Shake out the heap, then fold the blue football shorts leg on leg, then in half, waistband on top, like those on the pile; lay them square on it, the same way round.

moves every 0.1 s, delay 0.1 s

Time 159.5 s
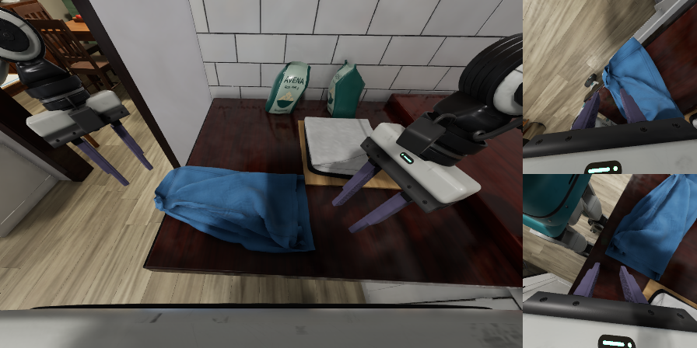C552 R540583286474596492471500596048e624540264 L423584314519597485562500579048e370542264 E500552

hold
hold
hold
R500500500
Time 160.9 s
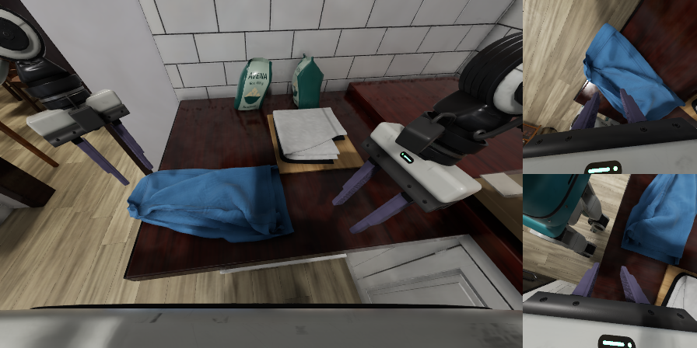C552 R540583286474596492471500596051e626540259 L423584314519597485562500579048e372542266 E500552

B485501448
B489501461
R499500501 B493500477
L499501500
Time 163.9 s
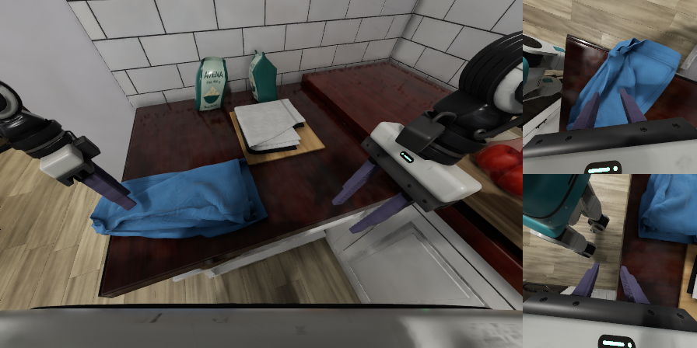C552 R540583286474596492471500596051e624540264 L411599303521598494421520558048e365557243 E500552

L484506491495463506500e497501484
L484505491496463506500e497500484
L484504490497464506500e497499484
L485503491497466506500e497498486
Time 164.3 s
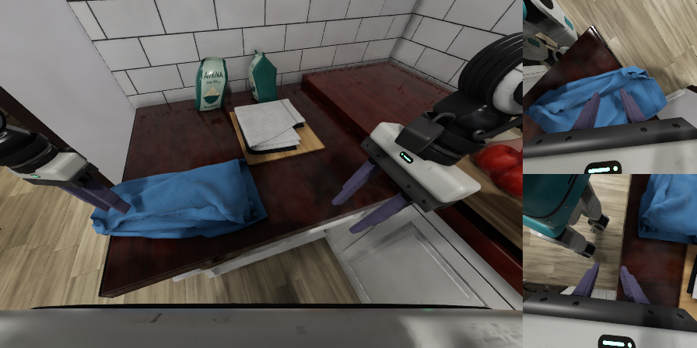C552 R540583286474596492471500596051e624541264 L404602299514599498401514504048e363557235 E500552

L485502492498467506500e498496488
L486501493499469505500e498495488
L488500493499471505500e497494489
L489500493500473505500e498494491
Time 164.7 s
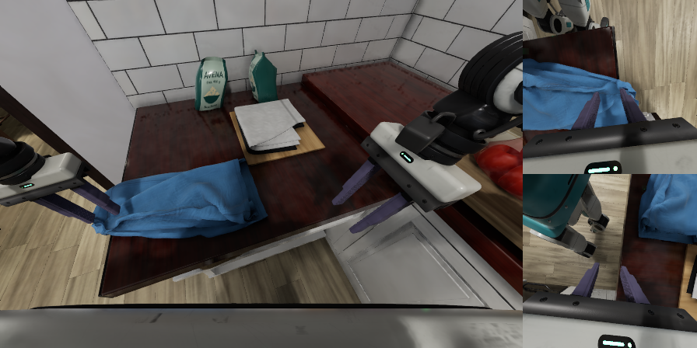C552 R540583286474596492471500596051e624540264 L398603296506600501410506456048e362555230 E500552

L489499495500476505500e498494493
L491499495500479504500e498494494
L492499496501481503500e499494494
L493499497501484503500e499495495
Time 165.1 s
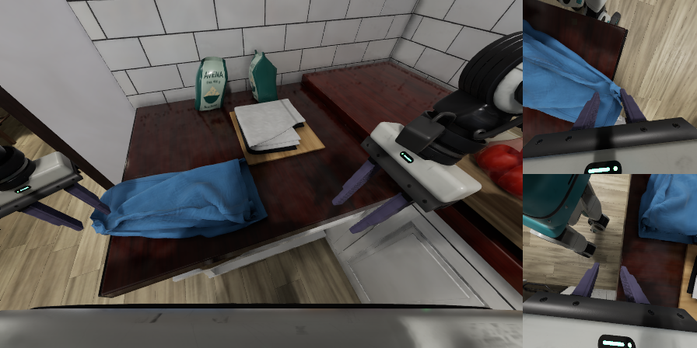C552 R540583286474596492471500596051e624540264 L394602293499600502431501427048e361553226 E500552

L495499498501487503500e499495498
L496499498501490502500e499497497
L497499498501493501500e500498498
L498500499500496501500
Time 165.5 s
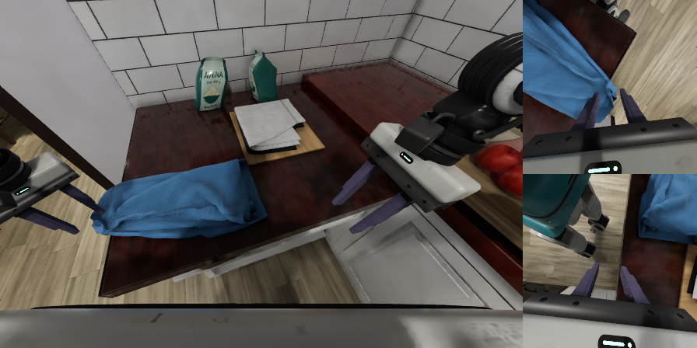C552 R540583286474596492471500596051e624540264 L391602292495600504446500416048e361552225 E500552

L499500500500498501500
hold
hold
R482506503501500498497
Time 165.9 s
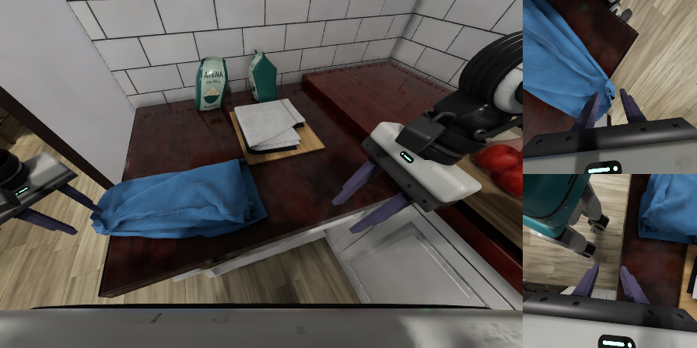C552 R540583286474596492471500596051e624540264 L391602292494600504449500414048e361551225 E500552

R464513507501500495500 L500500500500500500497
R458515509502500494500
R458514509502501494500
R459514508502501495500
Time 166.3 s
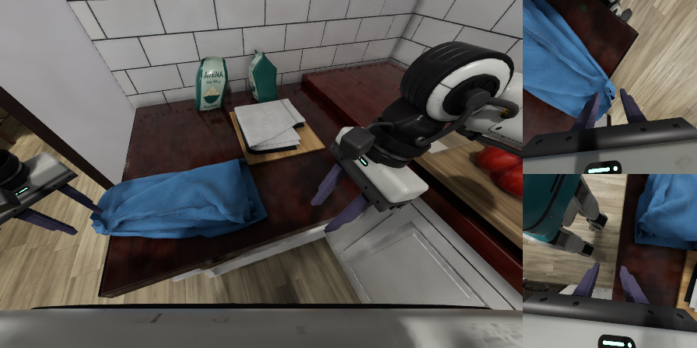C552 R526588289481598493471501596048e607543284 L391602292494600503449500414045e361551225 E500552

R459514508502500495500 L501500500500500499495
R459514508503500495500
R459514508503501495497
R459514509502501495500
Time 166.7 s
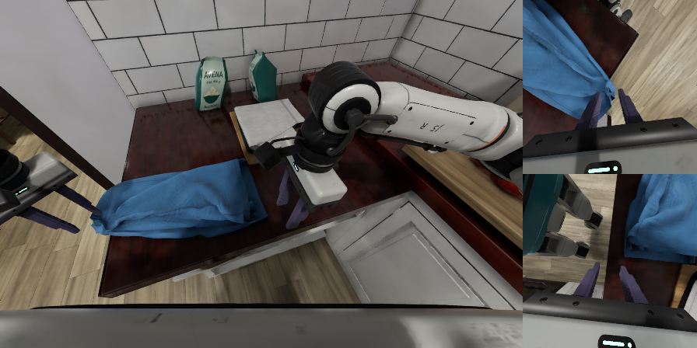C552 R507595293490599496472501596045e585543296 L391602292494600503449500414040e361551225 E500552

R459514509502500495500 L500500500500500500495
R459514508502500495500
R461512507502500496500
R476507505502500498500
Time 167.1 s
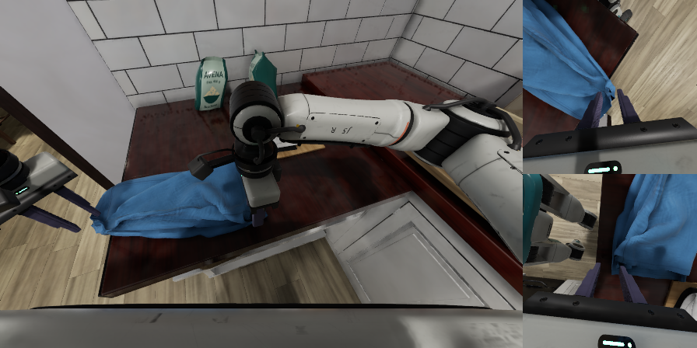C552 R489601296499600499472501596045e562543301 L391602292494600503449500414035e361551225 E500552

hold
R501500501
R501500501 L500500500
hold
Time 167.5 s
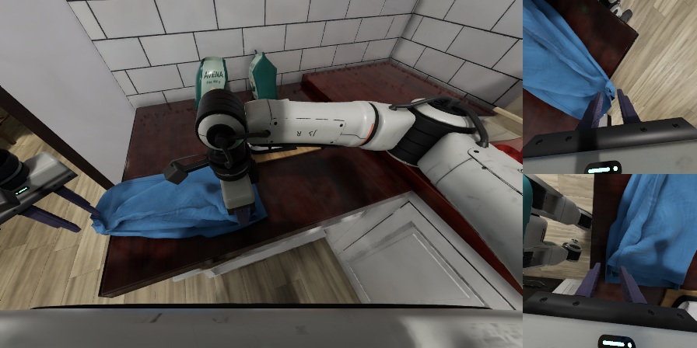C552 R485602297500600500472500596045e560543301 L391601292494600503449500414035e361551225 E500552

hold
R497512502500500500495 L501511498500500500508
R495523503 L502521497
R496523502 L501522498
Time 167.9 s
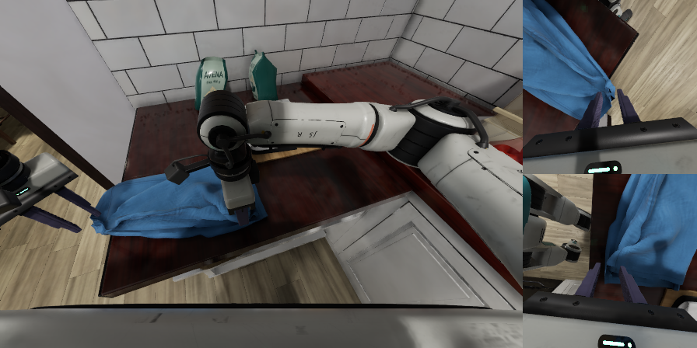C552 R484606298500600500472500596045e559546301 L391605292494600503449500414035e361554224 E500552

R499518501 L501518499
R500516500 L500516500
R500515500 L500515500
R499509500 L500510501
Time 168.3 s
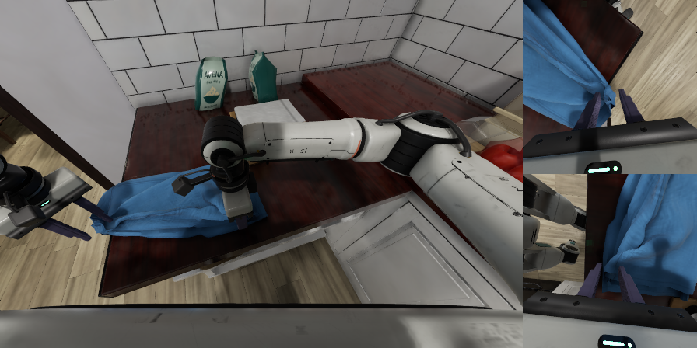C552 R484614298500600500472500596040e559549301 L392613291494600503449500414043e362556223 E500552

hold
hold
R500500499500500500493 L500499500500500500492
hold
